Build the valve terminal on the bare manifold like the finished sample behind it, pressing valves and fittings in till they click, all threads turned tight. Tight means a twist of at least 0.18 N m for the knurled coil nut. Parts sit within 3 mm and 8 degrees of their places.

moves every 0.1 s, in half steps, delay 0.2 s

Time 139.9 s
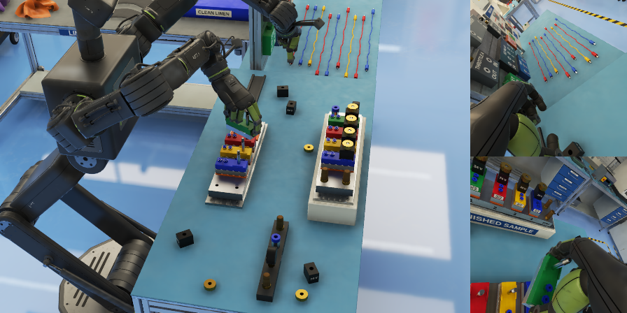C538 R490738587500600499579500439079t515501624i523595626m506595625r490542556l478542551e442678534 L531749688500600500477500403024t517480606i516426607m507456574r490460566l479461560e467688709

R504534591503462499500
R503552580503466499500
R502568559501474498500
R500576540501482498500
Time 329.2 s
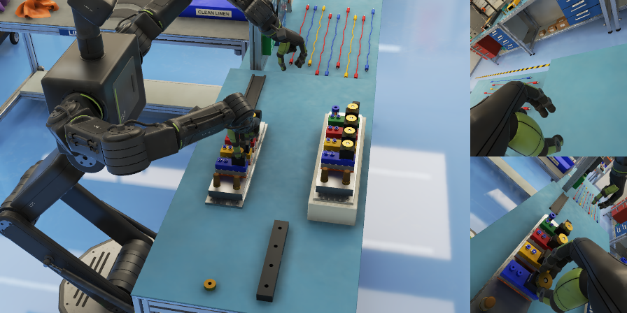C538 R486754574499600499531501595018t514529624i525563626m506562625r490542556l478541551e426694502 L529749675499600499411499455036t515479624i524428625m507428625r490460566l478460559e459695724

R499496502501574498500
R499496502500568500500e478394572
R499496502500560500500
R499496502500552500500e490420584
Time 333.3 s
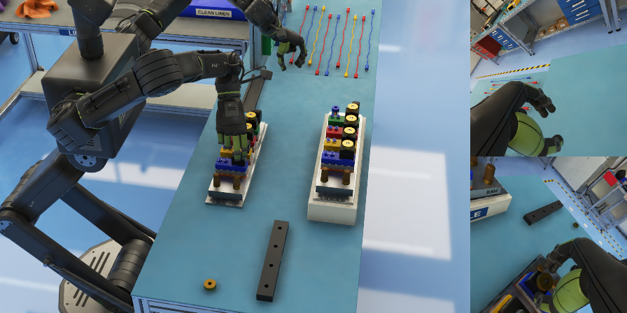C538 R487754574499600500508500400038t515520624i524573625m507574626r490541565l478540559e444676542 L529749676499600499411499455036t515479624i524428625m507428625r490460566l478460559e459695724

R496498498500412500500
R496498498500406500500e464496438
R498496499501404498500
R497496501501404498500
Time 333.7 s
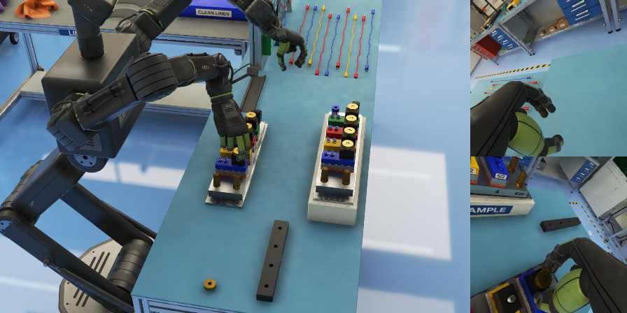C538 R486754574499600500554501416038t515520624i524573625m507574626r490540566l478539560e439675532 L528749676499600499411499455036t515479624i524428625m507428625r490460566l478460559e459695724

R496498500501430498500
R496498498500470500500e484506474
R498498499500494500500
hold
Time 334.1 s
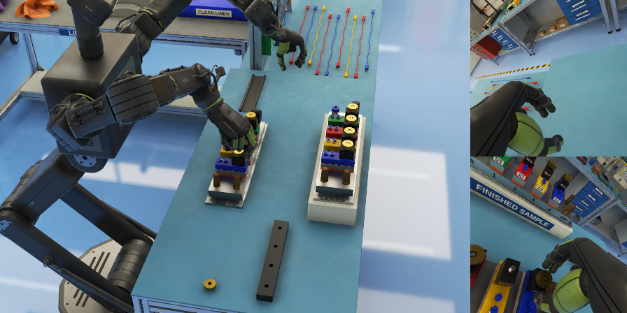C538 R486754574499600499592500460038t515520624i524573625m507574626r490540566l478539560e432678519 L528749675499600499411499455036t515479624i524428625m507428625r490460566l478460559e459695724

Rm500498499
R499498497t500511500i500489500m500487499
R503498499501500498500m500488500
Rt500511500i500489500m500488500
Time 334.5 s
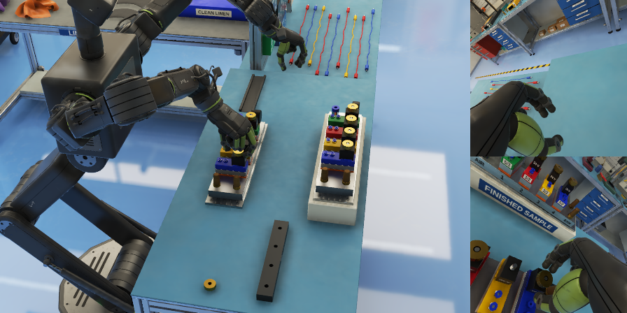C538 R486754574499600499592500461038t515520624i524573625m507573625r490540566l478539560e432678519 L529749676499600499411499455036t515479624i524428625m507428625r490460566l478460559e459695724

Rt500499500i500501500m499500500
Rt500507498i499499499m499497498r500501499l501501499
R497500501t501518493i499494497m499492495r500500497l501500497
R498500499502508501500t502521492i499490497m500489495
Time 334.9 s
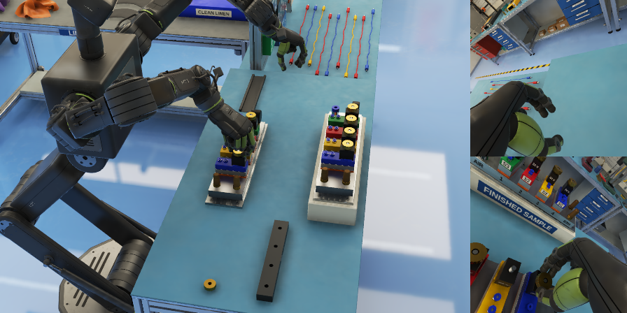C538 R487754574500600500592500461022t515528625i524565625m506565626r490540566l478539560e432678519 L529749675499600499411499455036t515479624i524428625m507428625r490460566l478460559e459695724

R498498499503518499500t502515495i499493498m500492496r500500497l501500497
R498498499501526498500t502517495i499491498m500489496r500500497l501501497
R498498499500534500500
R499498497499542502500t504520493i498490497m499488495r500500497l500500498
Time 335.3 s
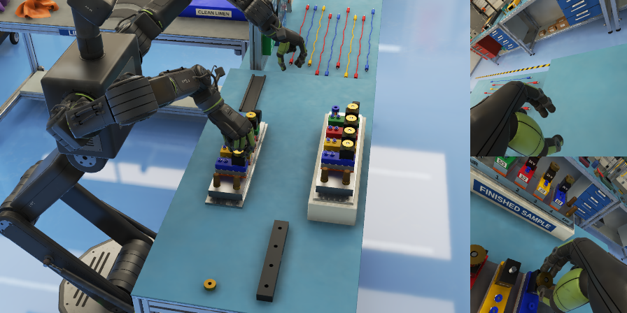C538 R486754574500600501588500453018t515531623i524563624m506565625r490540563l479539556e434677522 L528749676499600499411499455036t515479624i524428625m507428625r490460566l478460559e459695724

R499498497499544502500t505523492i497490497m499487495r500501497l500500498e521488544
R497498496500534500500t507525491i497489497m499486495l500500498
Rt509525491r500501497l500501498
R496498496500504500500t511525491i498489496
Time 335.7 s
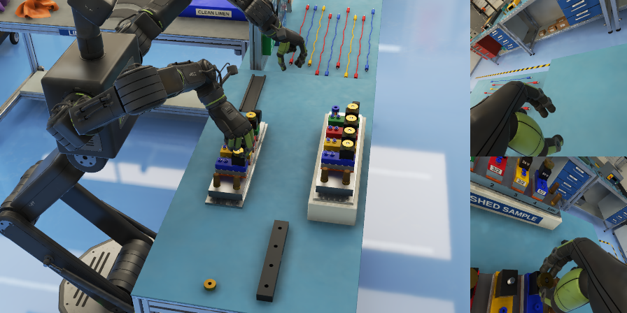C538 R487754575500600500571500429017t510531623i524562625m506564625r490540559l479540554e438675529 L529749676499600499411499455036t515479624i524428625m507428625r490460566l478460559e459695724

Rt512525491m500487494r500501498l500501499
hold
hold
Ri497488495m500489495r499501499l500501499
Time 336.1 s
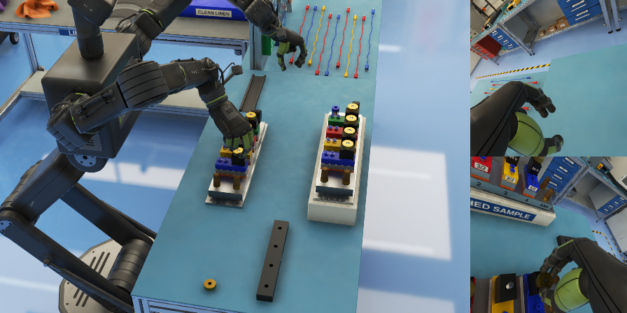C538 R486754574500600500568500427017t512531624i524562625m506562625r490541557l478541552e438675530 L528749675499600500411499455036t515479624i524428625m507428625r490460566l478460559e459695724

hold
hold
R500498500t511526490r500501500
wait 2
R500498500500512500500
R500498500500526500500
R500498500500536500500
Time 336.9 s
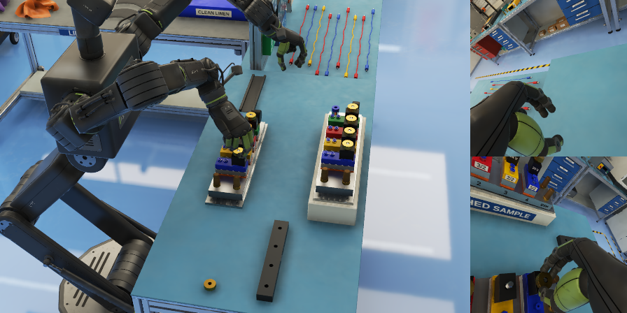C538 R486754574500600500568500426017t512531624i524563624m506562625r490543556l478542551e438675530 L528749676499600499411499455036t515479624i524428625m507428625r490460566l478460559e459695724

R500498500500542500500t512526490
R498498499498530499500
Rt515526490i498488496
hold
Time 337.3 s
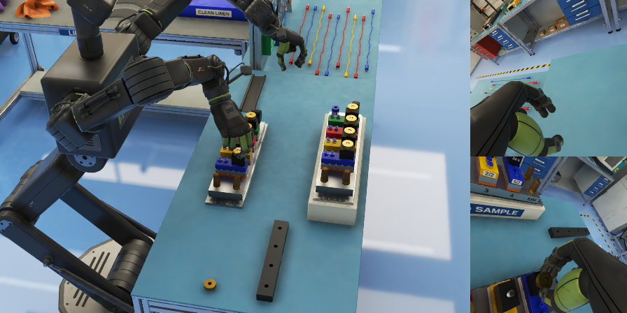C538 R487754574500600500547500412017t511531623i524562624m506563625r490543556l478542551e441675536 L529749676499600499411499455036t515479624i524428625m507428625r490460566l478460559e459695724

hold
Rt508514496i498494498m499494498 L498478499
Rt499500500i499500500m500500501 L497458501
Rt500498500i500502500m500502500 L497436501
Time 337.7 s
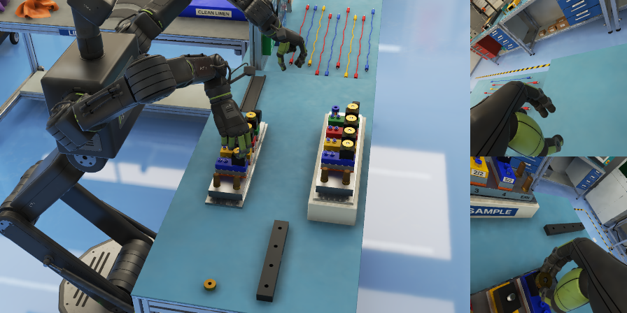C538 R486754574500600500545500411017t511531623i524562624m506563625r490543556l478542551e441675536 L528749676499600499411499455036t515479624i524428625m507428625r490460566l478460559e459695724

Rt501496500i500504500m500504500 L497424501501500498500
Rt503492500i500508500m500508499r500499502l500499501 L498430499
R498496499t503497501i500504501m500503500r500498504 L497448501503498499500e495478491
R499484497t503493501i500507501m500507500r500499503l501498505 L497474501502498501500e496484494
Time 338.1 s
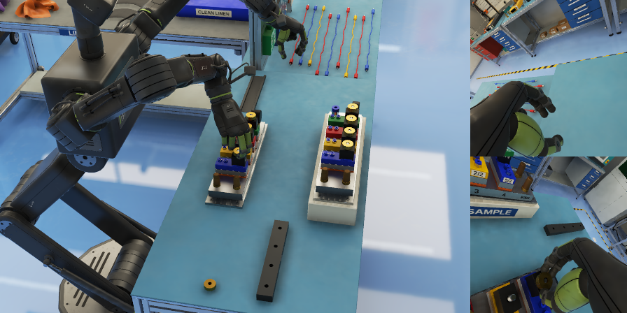C538 R487754574500600500545500411023t510527624i524566624m506566625r490543556l478542551e441675536 L528735676500600499411500455036t515479624i524428625m507428625r490460566l478460559e457691723

R498472495500498500500r500497504l501499503
R494472486501496498500t502496500r500499505
R492480471501490498500l501498503
R485488439502478501500t501499500r500501503e456498436 L497496496
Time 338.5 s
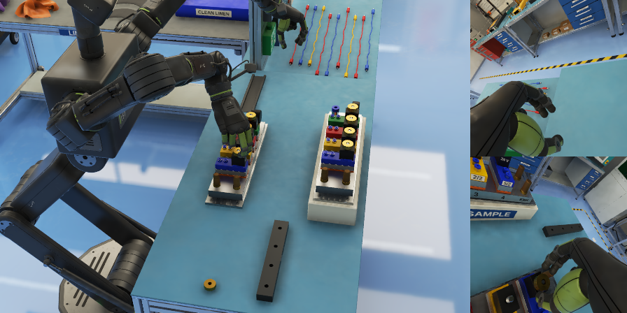C538 R487750574500600500546500411038t513520624i524573626m506573625r490540561l478540555e439674534 L528730676500600500411500455036t515479624i524428625m507428625r490460566l478460559e457689723

R480496410500466500500r500500502e433510405 L497496496
R476502395500460500500r500500502l500500502e418526386
R475510392500460500500e409544386
R477516393501460498500
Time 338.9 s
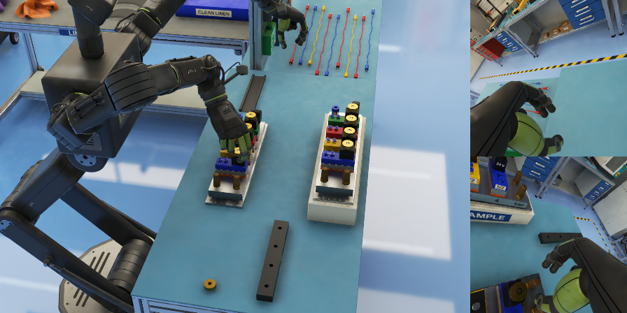C538 R484749559500600500562500422040t514519624i524574626m506574625r490540565l479538557e425676515 L528730676500600500411500455036t515479624i524428625m507428625r490460566l478460559e457689722

R478520395501460498500l500501501e395594392
R476520395498460499500e391618404
R475522392498460499500
R477524393498460499500
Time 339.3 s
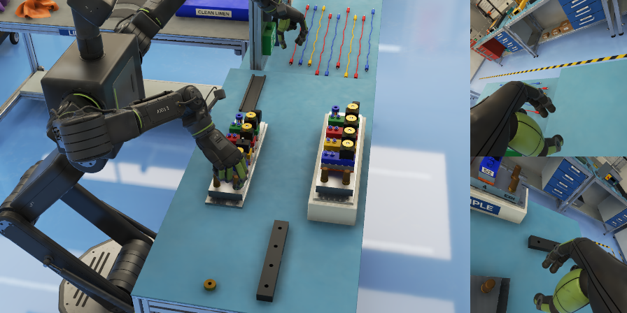C538 R479753536500600501583501444040t514519624i524574626m506574625r490540566l479539559e403695492 L528730676500600500411500455036t515479624i524428625m507428625r490460566l478460559e457689723

R476526395498460499500
R478528395498460499500
R478530395498460499500
R477530397498460499500
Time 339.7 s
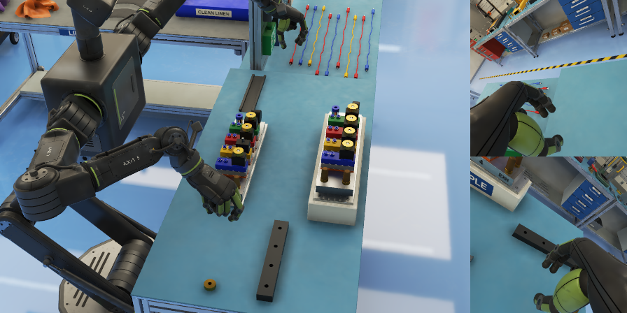C538 R474759512500600501596500471040t514519624i524574626m506574625r490540566l478539559e380716485 L528730676500600500411500455036t515479624i524428625m507428625r490460566l478460559e457689722

R478534400498460499500
R482536411498464499500
R484536425498472499500
R491524455498482499500
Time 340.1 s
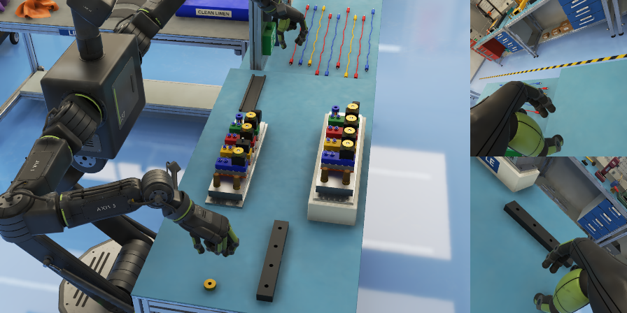C538 R470767490500600501600500500040t514519624i524574626m506574625r490540566l478539559e370725485 L528730676500600500411500455036t515479624i524428625m507428625r490460566l478460559e457689722

R496512485
hold
hold
hold
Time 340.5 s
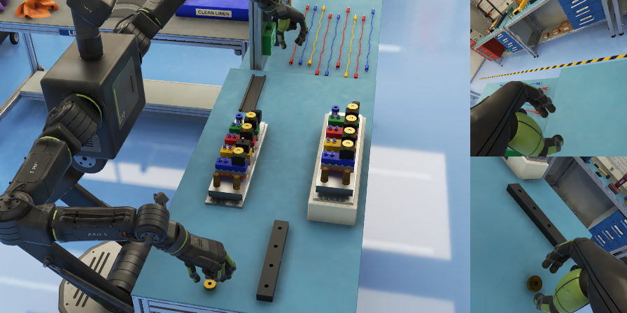C538 R468772482500600501599500511040t514519624i524574626m506574625r490540566l478539559e370725485 L528730676500600500411500455036t515479624i524428625m507428625r490460566l478460559e457689722

hold
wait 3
R498496504
hold
hold
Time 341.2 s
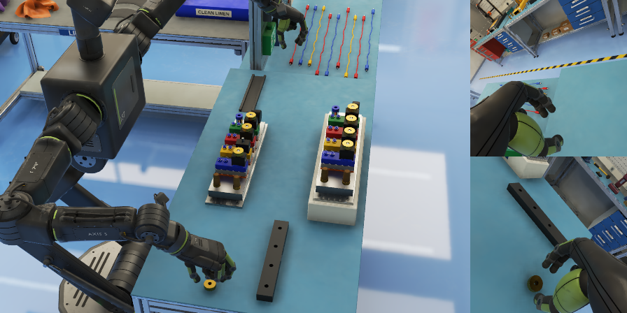C538 R468772482500600501599500511040t514519624i524574626m506574625r490540566l478539559e370725485 L528730676500600500411500455036t515479624i524428625m507428625r490460566l478460559e457689722

hold
R498512504
R496524507498500499500t501506500i500494500m500494500
R496530507t501513500i500488500m500488500
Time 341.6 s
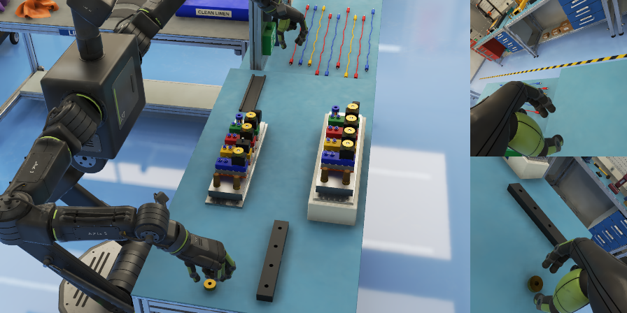C538 R468772482500600501599500511040t514519624i524574626m506574625r490540566l478539559e370725485 L528730676500600500411500455036t515479624i524428625m507428625r490460566l478460559e457689722

R498528504i500487500
R499516502t500510500i500494500
Rt500500499m500499500
R499500502t500505498i500498499m500497499r500500499
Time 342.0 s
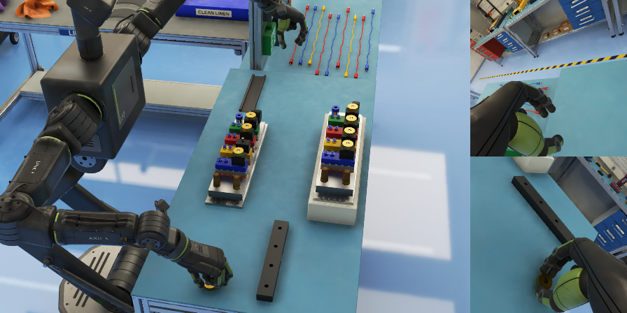C538 R468778483500600500599500511020t515529625i524563626m506564626r490540566l478539559e369726486 L528730676500600500411500455036t515479624i524428625m507428625r490460566l478460559e457689722

Rt501510496i499495498m500495497r500500497l501500497
Rt501514496i499494498m500493497
Rr500500497
Ri499494499r500500497l501501497
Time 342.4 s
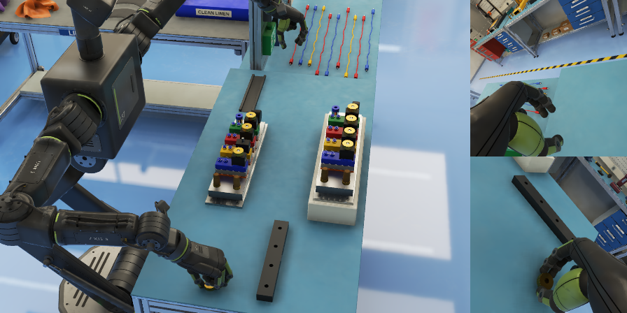C538 R468778483500600500599500511018t516530624i524562625m506564625r490540564l479539557e369726486 L528730676500600500411500455036t515479624i524428625m507428625r490460566l478460559e457689722

Rm500493498
R499494502i499494498r500500497
R498482504r500500497l500500498
R500466509
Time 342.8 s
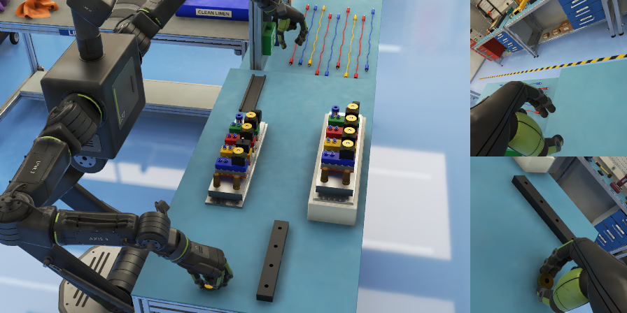C538 R468778483500600500599500511018t516530624i524562626m506564625r490540561l479540554e369726486 L528730676500600500411500455036t515479624i524428625m507428625r490460566l478460559e457689722

R506450529500498500500
R510442556t500513496r500501498l500501498
R516440584
R520440604499498502500
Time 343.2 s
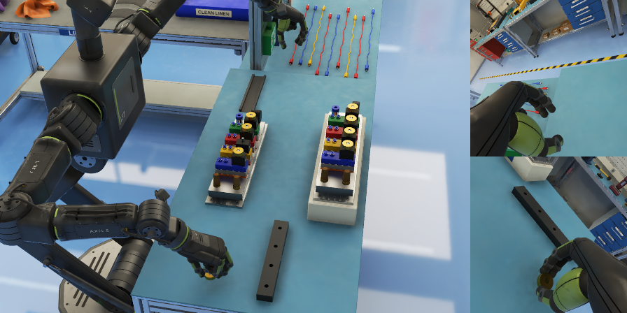C538 R469769489500600500599500512018t516530624i524561625m506564625r490540558l479540553e370725485 L528730676500600500411500455036t515479624i524428625m507428625r490460566l478460559e457689722

R523446612
R523452616500496500500t501513497r499501499l500501499
R522458618
R522460618502498501500
